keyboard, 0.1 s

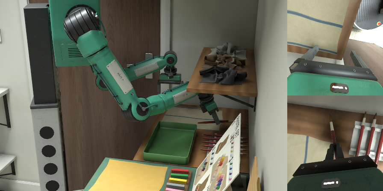R 346 776 1698, 42 91 4, 10 0 -99, 10. L 138 742 1969, 1 100 0, -97 1 23, 110. Base. Camera 1629, 0 35 94, 100 1 0

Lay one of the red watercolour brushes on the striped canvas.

R> a5 w10 q4 x10
